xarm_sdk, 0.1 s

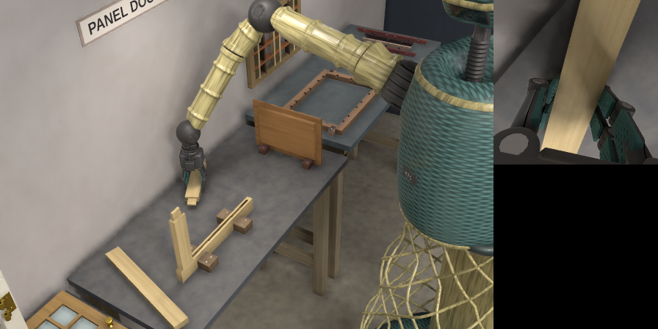R 623 -698 34, 0 -4 -100, -90 43 -2, 49. Base. Camera 965 976 1397, -25 -75 -61, -93 36 -7
arm.set_servo_cartesian([623.0, -698.4, 33.6, -178.9, -2.0, -115.8])
arm.set_gripper_position(375)
base.move(0.0, 0.0, 0.0)

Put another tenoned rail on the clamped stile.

arm.set_servo_cartesian([621.7, -693.6, 59.6, -176.6, -7.9, -113.5])
arm.set_gripper_position(301)
base.move(-0.1, 0.0, 0.0)
